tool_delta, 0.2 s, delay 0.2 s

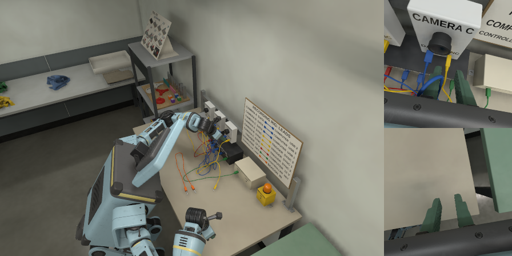R 38 1166 647, 31 94 16, 45 0 -89, 25. L 151 1110 1268, 58 76 29, 45 0 -89, 25. Base. Camera 1310, -3 63 78, 100 4 0

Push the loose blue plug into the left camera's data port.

R500500500 L497500496 B500500500
